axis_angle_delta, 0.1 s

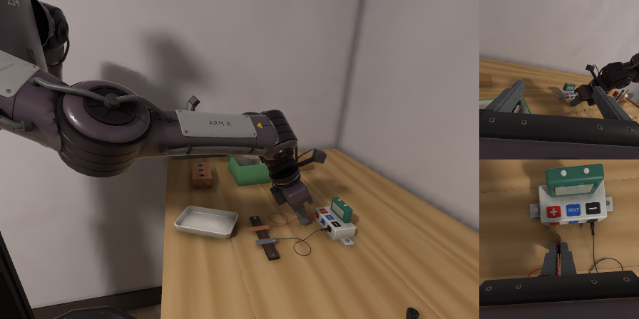R 692 -12 21, 42 3 -91, 9 -100 1, 5. L 543 211 177, 89 -45 0, -43 -86 28, 110. Camera 454 -526 399, 14 91 -38, 99 -14 2

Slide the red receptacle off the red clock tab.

right position: -1.1 0.0 -0.4; rotation: -0.09 1.00 0.00 5.0; gripper: 0.0
left position: 0.1 0.1 -0.1
